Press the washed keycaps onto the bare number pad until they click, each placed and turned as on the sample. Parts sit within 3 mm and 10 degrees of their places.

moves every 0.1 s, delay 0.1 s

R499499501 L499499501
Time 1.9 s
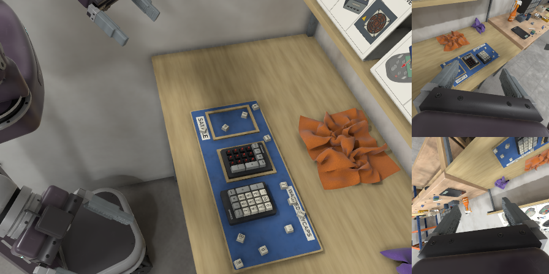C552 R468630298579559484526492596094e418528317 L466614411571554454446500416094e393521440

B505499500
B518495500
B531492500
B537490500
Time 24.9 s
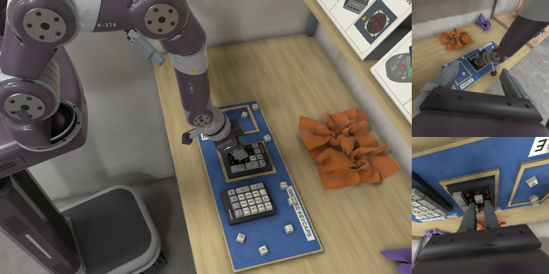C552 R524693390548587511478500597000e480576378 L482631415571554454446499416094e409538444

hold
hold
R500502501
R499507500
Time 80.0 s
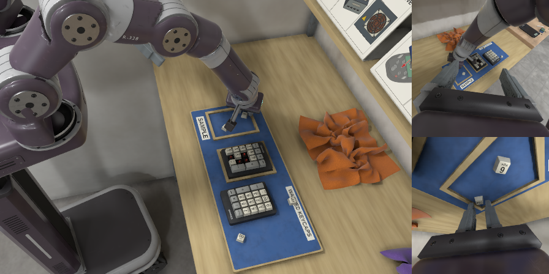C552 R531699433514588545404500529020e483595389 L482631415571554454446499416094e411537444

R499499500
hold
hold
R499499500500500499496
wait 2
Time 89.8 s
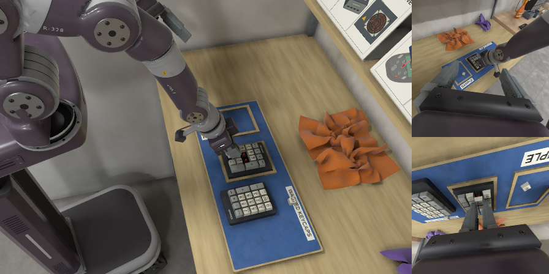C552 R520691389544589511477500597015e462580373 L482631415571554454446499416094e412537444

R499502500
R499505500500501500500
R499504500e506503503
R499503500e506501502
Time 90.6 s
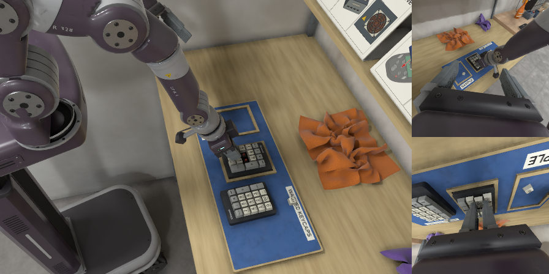C552 R520694389544589510478500598015e464581374 L482631415571554454446499416094e413536444

R499499500500500500514
R499499501500500500505
hold
hold
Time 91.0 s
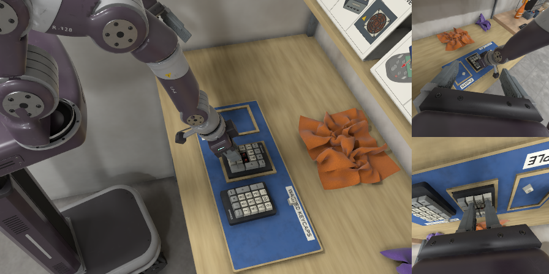C552 R520694389544589510478500598020e465581374 L482631415571554454446499416094e413536444

R499498500
R499495500
R500494500500501500480e503494501 Le499500500
R500496500e503497501
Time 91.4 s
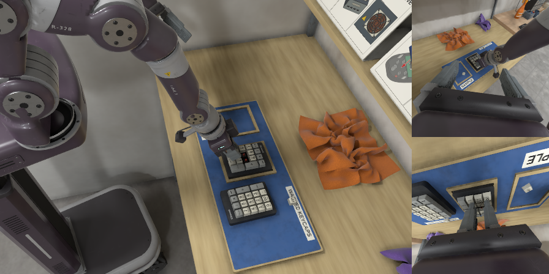C552 R520692389544589510479500598000e465579374 L482631415571554454446499416094e413536444

R499499500500500500500e500500500
Re500500500
R498500500
R498506500
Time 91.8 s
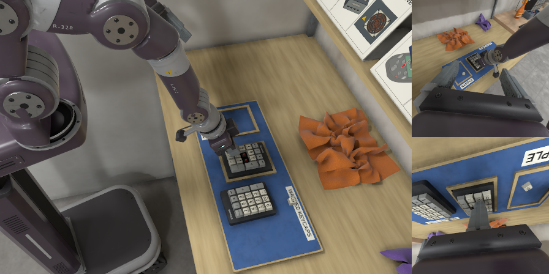C552 R520693389544589510479500598000e465579374 L482631415571554454446499416094e413536444

R499509500e506508502
R499506500e505505501
Re503504501
hold
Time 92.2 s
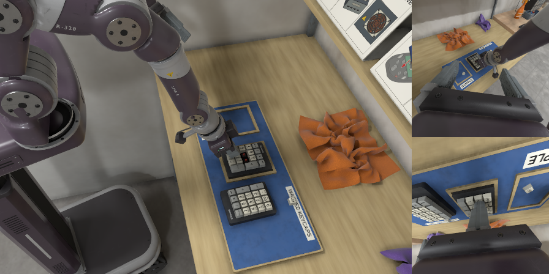C552 R520694389545589510479500598000e466580375 L482631415571554454446500416094e413536444

hold
R499494503500496500500e500493500 Le499500500
R499484508500491500524e499485499 Le498500500
R499482524500482499500e502485504 Le498500500
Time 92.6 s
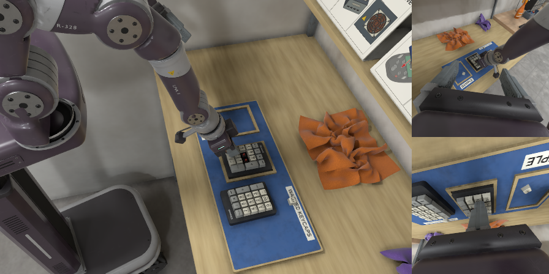C552 R520691390544589512473500596000e466577375 L482631415571554454446499416094e413537444

R495489541501473499500
R492496554501468499500
R491501558501468499500
R493507548501474500500
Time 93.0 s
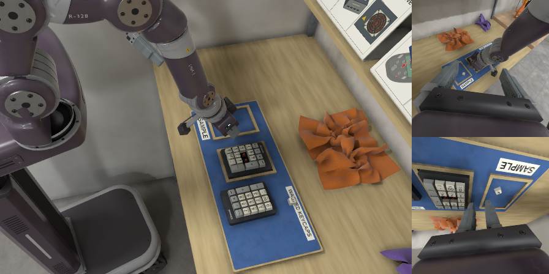C552 R518689411537588530435501576024e471575382 L482631415571554454446500416094e412537444

R494510534501482500500
R496507517501490500500
hold
R498499500
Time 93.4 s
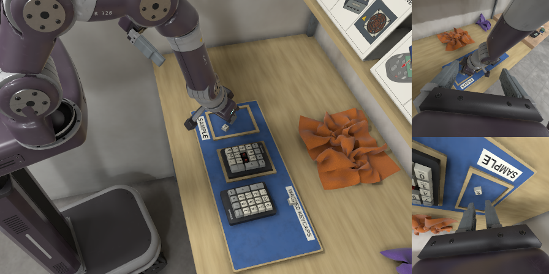C552 R516692420531588536423500564024e475577387 L482631415571554454446500416094e412536444

hold
R499500501
R500508500
R499515500
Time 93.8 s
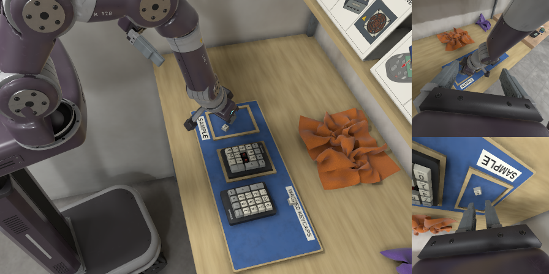C552 R516695420530588536423500564024e475579387 L482631415571554454446499416094e412537444

R499515499
R498511499501500499500
R499505500
R499502500
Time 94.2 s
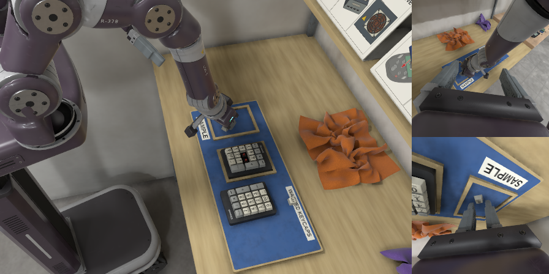C552 R516699420531588537423500564024e476584387 L482631415571554454446499416094e412537444

hold
hold
R499499500499500500488
hold
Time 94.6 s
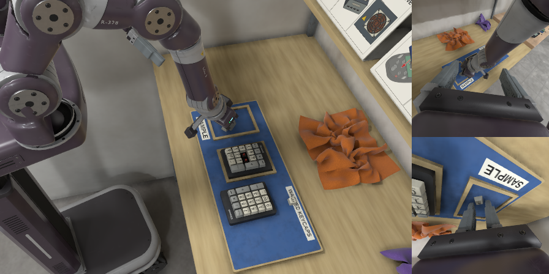C552 R516699420531588537423501564015e476584387 L482631415571554454446499416094e412537444

hold
hold
R499499500501500500496
hold
hold
